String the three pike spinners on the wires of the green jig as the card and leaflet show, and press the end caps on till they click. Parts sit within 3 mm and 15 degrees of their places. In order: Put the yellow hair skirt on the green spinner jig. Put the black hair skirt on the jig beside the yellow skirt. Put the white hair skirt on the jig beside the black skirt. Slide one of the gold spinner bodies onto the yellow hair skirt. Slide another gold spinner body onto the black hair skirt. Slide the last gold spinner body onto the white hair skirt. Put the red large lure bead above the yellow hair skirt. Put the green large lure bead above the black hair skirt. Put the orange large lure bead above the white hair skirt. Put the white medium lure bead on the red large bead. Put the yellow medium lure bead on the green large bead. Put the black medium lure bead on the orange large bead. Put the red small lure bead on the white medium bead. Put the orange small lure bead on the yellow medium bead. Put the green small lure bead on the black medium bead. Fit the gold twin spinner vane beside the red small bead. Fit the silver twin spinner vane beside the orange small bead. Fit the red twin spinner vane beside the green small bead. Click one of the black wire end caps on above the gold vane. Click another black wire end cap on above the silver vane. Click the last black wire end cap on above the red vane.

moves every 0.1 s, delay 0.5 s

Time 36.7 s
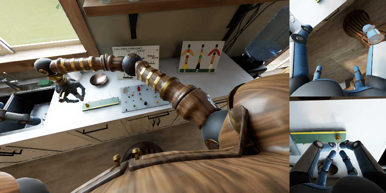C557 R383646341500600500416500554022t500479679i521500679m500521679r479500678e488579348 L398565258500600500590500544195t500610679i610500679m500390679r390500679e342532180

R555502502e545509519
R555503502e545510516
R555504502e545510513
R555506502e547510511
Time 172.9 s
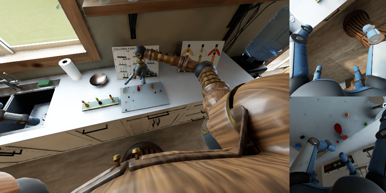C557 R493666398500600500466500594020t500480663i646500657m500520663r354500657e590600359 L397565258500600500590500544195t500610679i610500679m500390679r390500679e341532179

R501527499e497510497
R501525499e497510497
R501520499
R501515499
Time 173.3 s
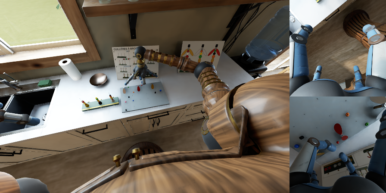C557 R494669398500600500466500594020t500480663i646500657m500520663r354500657e590602358 L397565258500600500590500544195t500610679i610500679m500390679r390500679e341532179

R501512499
hold
R501501500
hold
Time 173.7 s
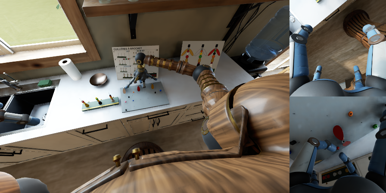C557 R493680398500600500466500594020t500480663i646500657m500520663r354500657e589606357 L397565258500600500590500544195t500610679i610500679m500390679r390500679e341532179

hold
hold
Rt500505500m500495500
hold
hold
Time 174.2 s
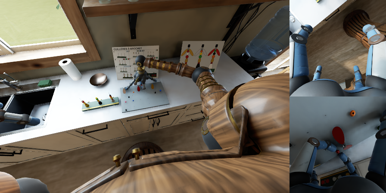C557 R493683398500600500466500594019t500480663i646500657m500519663r354500657e589608356 L397565258500600500590500544195t500610679i610500679m500390679r390500679e341532179

Rt500504500m500496500
Rt500504501m500496501
Rt500499500m500501500
Rt500500499i498500502m500498498r501500501
R502501499t500502497i493500506m500495495r505500505
R502498499r508500507
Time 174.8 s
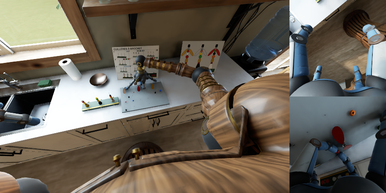C557 R493683398500600500466500594010t500485662i646500657m500514662r354500657e589608356 L397565258500600500590500544195t500610679i610500679m500390679r390500679e341532179

R501494499i492500506m500496497r509500507
R501491499i492500506m500496498r508500506
R501490499i492500506r508500506
R501487499i492500505r508500505
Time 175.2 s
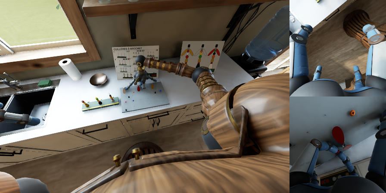C557 R493683398500600500466500594008t500486662i645500658m500514662r354500658e589608356 L397565258500600500590500544195t500610679i610500679m500390679r390500679e341532179

R501481499i492500505r508500505
R497475497i492500505r507500505e497487507
R490470495t500503498i492500505r508500504e492484509
R479471489i492500504r506500503e483486511
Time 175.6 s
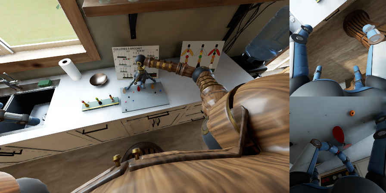C557 R494681398500600500466500594006t500487662i636500666m499512661r365500666e590607356 L397565258500600500590500544195t500610679i610500679m500390679r390500679e341532179

R467477482m501496498r501500500
R459482478r503500501
R456483477i496500502r504500502
R456483476e460492510
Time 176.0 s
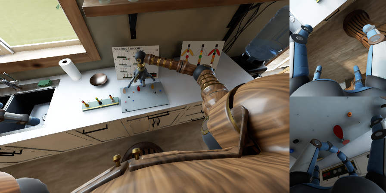C557 R492672397500600500466500594006t500487662i626500672m499512661r372500672e589602359 L397565258500600500590500544195t500610679i610500679m500390679r390500679e341532179

R457484476r505500502e459490509
R457483477e458492507
R456483476e457493505
R456484476500498500500e456492503
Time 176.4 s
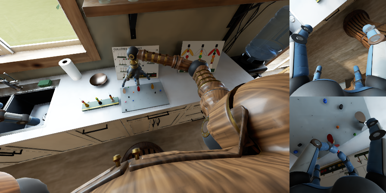C557 R477662389500600500466500594006t500487662i619500676m500512662r378500674e575599363 L397565258500600500590500544195t500610679i610500679m500390679r390500679e341532179

R456484477500495500500e455488502
R456484477500493501500
R456484476500493501500
R457485476500493501500
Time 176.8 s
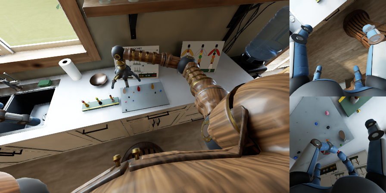C557 R457655379500600500466500594006t500487662i616500677m500512662r384500677e557595367 L398565258500600500590500544195t500610679i610500679m500390679r390500679e341532179

R456486476500492501500e454486493
R456487476500492501500e454485491
R455489476501492501500e452489487
R455491476501493501500e453491484
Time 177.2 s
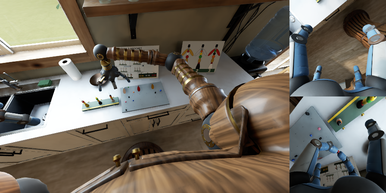C557 R436648369501600500459501591006t500487662i616500677m500512662r385500677e537590366 L398565258500600500590500544195t500610679i610500679m500390679r390500679e341532179

R455493475500493501500e455489482
R458496477500493501500
R462499479501493501500
R467502481501494501500
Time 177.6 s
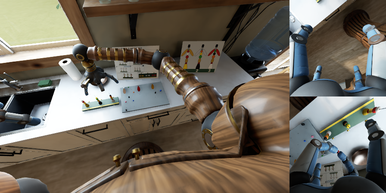C557 R416642359501600500449501586006t500487662i616500677m500512662r385500677e516585362 L398565258500600500590500544195t500610679i610500679m500390679r390500679e342532179

R472504484500495501500
R478507488500496501500e478497484
R484510491
R491510494501499501500
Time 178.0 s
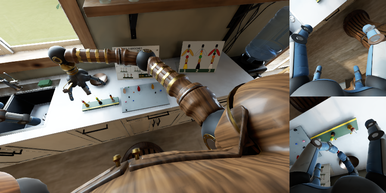C557 R396640349501600499440501580006t500487662i616500677m500512662r385500677e497581354 L398565258500600500590500544195t500610679i610500679m500390679r390500679e342532179

R497509497
R501505499
R502502499
R502500499500500501500
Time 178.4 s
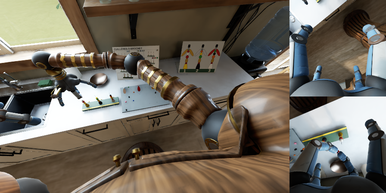C557 R384643342501600499434501575006t500487661i616500677m500512662r385500677e487580347 L398565258500600500590500544195t500610679i610500679m500390679r390500679e342531180

hold
Rt500503499m500495497
R502501499
R502504500
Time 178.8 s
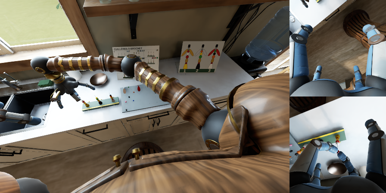C557 R382647341501600500434500575006t500487661i616500677m500512662r385500677e486581346 L398565258500600500590500544195t500610679i610500679m500390679r390500679e342531180

R502507500
R501508499
R501510499
R501513499
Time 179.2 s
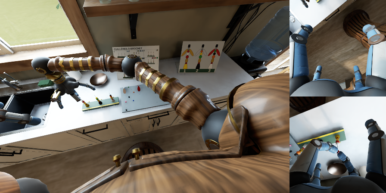C557 R382647341500600500434500575006t500487662i616500677m500512662r385500677e487582346 L398565258500600500590500544195t500610679i610500679m500390679r390500679e342531180

R502514499
R502513499
R502509500
hold
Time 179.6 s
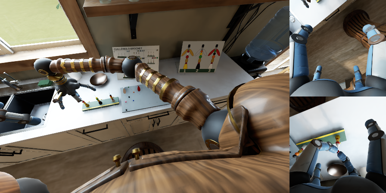C557 R382650341500600500434500575006t500487662i616500677m500512662r385500677e487584345 L398565258500600500590500544195t500610679i610500679m500390679r390500679e342531180

hold
hold
R501499499
hold
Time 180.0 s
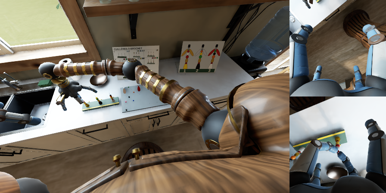C557 R382657341500600500434500575006t500487662i616500677m500512662r385500677e487587345 L398565258500600500590500544195t500610679i610500679m500390679r390500679e342531180

hold
hold
Rt500502499m500498499
R502499499t500500499m500499500
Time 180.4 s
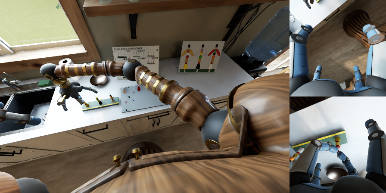C557 R382657341500600500434500575006t500487662i616500677m500512662r385500677e487587345 L398565258500600500590500544195t500610679i610500679m500390679r390500679e342531180

Rt500499500m500501500
Rt500498500m500502500
Rt500498500m500503499
Rt500497500m500503500
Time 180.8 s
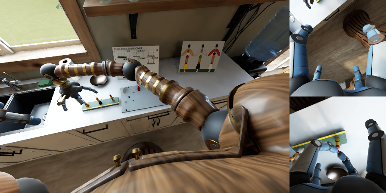C557 R382657341500600500434500575006t500487663i616500677m499512662r385500677e487587345 L398565258500600500590500544195t500610679i610500679m500390679r390500679e342531180

Rt500495500i512500493m500505500r487500494
Rt500496500i517500491r480500489
Ri524500485r477500485
Ri518500488r482500487
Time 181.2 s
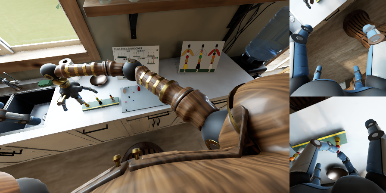C557 R382657341500600500434500575010t500485663i616500677m499514662r385500677e487587345 L398565258500600500590500544195t500610679i610500679m500390679r390500679e342531180

R501493499i512500490m501501501r488500491
R501483499i507500494r493500494e496489500
R503474500e498486502
R507468502500501500500i505500496r499500499e500486504
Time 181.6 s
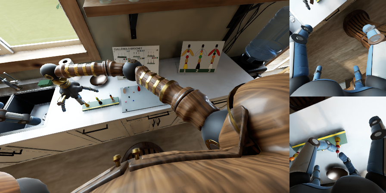C557 R382657341500600500434500575019t500480663i632500669m499519662r367500668e487587345 L398565258500600500590500544195t500610679i610500679m500390679r390500679e342531180

R516472505500503500500r495500496e509488510
R528482510500507500500r495500496
R540492514500510500500
R548497518499512499500
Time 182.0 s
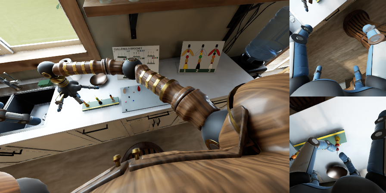C557 R382651341500600500434500575020t500480663i642500661m500519663r357500661e487584346 L398565258500600500590500544195t500610679i610500679m500390679r390500679e342531180

R552500519499513499500e542509521
R552500519499513499500e546506520
R552502518499513499500
R552505518500514499500
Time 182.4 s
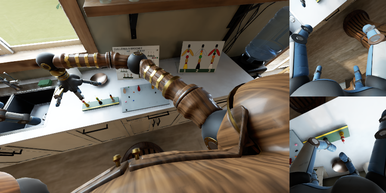C557 R393642346499600501441499581020t500480663i646500658m500520663r354500658e498582354 L398565258500600500590500544195t500610679i610500679m500390679r390500679e342531180

R552507519500514499500e546514510
R552509519499513499500e546511508
R551512519499511499500e546512505
R551514519499507499500e544514502
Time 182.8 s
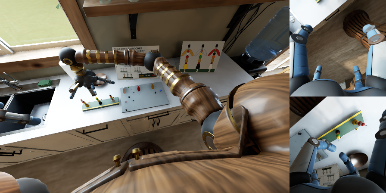C557 R418643355499600500461499592020t500480663i646500657m500520663r355500659e519587363 L398565258500600500590500544195t500610679i610500679m500390679r390500679e342532179

R550516518500503499500e545513500
R549516518500501499500e544511498
R546516517e541510496
R542517515e537509495
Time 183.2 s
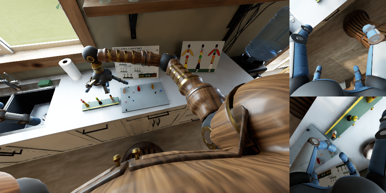C557 R437647363499600500477499597020t500480663i646500657m500520663r355500659e541593366 L398565258500600500590500544195t500610679i610500679m500390679r390500679e341532179

R537516513e532508494
R531515511e526507494
R525514509e520506494
R519513506
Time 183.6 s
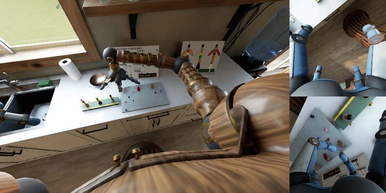C557 R460655372500600500480500598020t500480663i646500657m500520663r355500659e562598365 L398565258500600500590500544195t500610679i610500679m500390679r390500679e341532179

R513511504
R507509501
R503506500
hold
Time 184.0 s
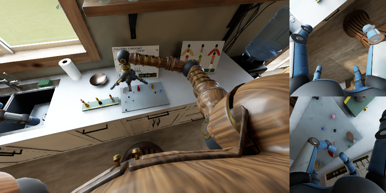C557 R472661376500600500480500598020t500480663i646500657m500520663r355500659e575602362 L397565258500600500590500544195t500610679i610500679m500390679r390500679e341532179

R501500499
hold
hold
R501507499
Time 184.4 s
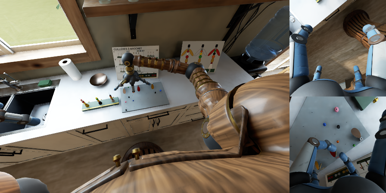C557 R475666377500600500480500598020t500480663i646500657m500520663r355500659e578604361 L397565258500600500590500544195t500610679i610500679m500390679r390500679e341532179

R501515499
R501523500
R502527500e499511496
R502526499e500509496
R501520499
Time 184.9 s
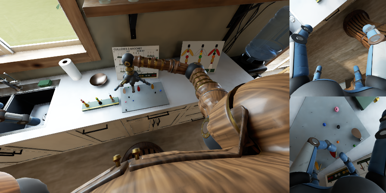C557 R475667377500600500480500598020t500480663i646500657m500520663r355500659e578605361 L397565258500600500590500544195t500610679i610500679m500390679r390500679e341532179

R501515499
R501511499
R501505499
hold
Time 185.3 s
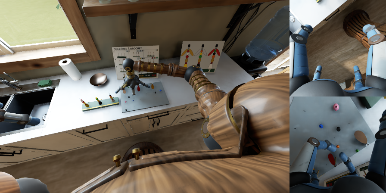C557 R475678377500600500480500598020t500480663i646500657m500520663r355500659e578609359 L397565258500600500590500544195t500610679i610500679m500390679r390500679e341532179

hold
hold
hold
Rt500504500m500496500
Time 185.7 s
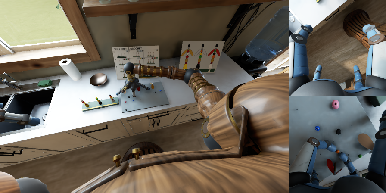C557 R475683377500600500480500598019t500480662i646500657m500519663r355500659e577612358 L397565258500600500590500544195t500610679i610500679m500390679r390500679e341532179

hold
Rt500504500m500495500
Rt500504501m500496501
R502500500t500504501m500496501
Rt500504501m500496501
Rt500500499i499500501m499498498r499500499
Rt500502497i496500504m499495496r502500502
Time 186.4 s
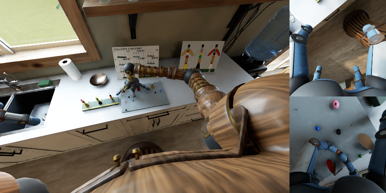C557 R475683377500600500480500598012t500484662i646500657m500515662r355500659e577612358 L397565258500600500590500544195t500610679i610500679m500390679r390500679e341532179

R501500499t500502496i493500506m499495494r507500506
R501495499t500504497i491500507m500494496r510500508
R501491499t500503499i490500508m500496498r510500507
R501490499t500502500i496500503m500498500r505500504
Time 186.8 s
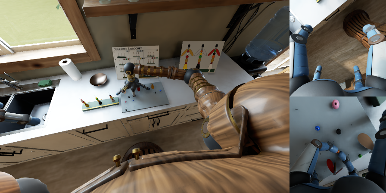C557 R475683378500600500480500598006t500487664i646500657m501513664r356500659e577612358 L397565258500600500590500544195t500610679i610500679m500390679r390500679e341532179

R501487500i502500499r502500501
R501481500i504500497r502500501e499490505
R498473498500499500500m500497498r499500499e496485508
R491465495500497500500i503500497r501500500e490483510
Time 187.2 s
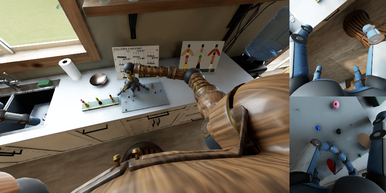C557 R475682377500600500480500598006t500487662i634500668m500512662r365500667e577611358 L397565258500600500590500544195t500610679i610500679m500390679r390500679e341532179

R481462490500494500500e480481512
R471464486500492500500t500502498i500500499r502500501e469482512
R464467483499491500500i495500503e462483511
R462468482499491500500e460479511
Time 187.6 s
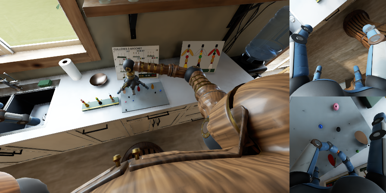C557 R474673377500600500479500598007t500487663i635500667m500513663r368500669e577607360 L397565258500600500590500544195t500610679i610500679m500390679r390500679e341532179

R462470481500491500500
R461472481500490500500
R459475481500490500500
R457479480500491501500e454484500
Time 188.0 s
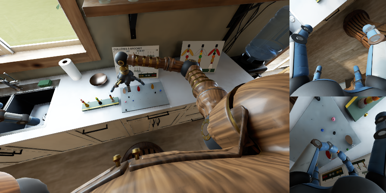C557 R462657372500600500468500595006t500487663i635500666m500513663r369500669e565599365 L397565258500600500590500544195t500610679i610500679m500390679r390500679e341532179

R456484479500491501500e453486497
R456489479500490501500e452489494
R457495479500491501500e455491492
R460498481501492501500
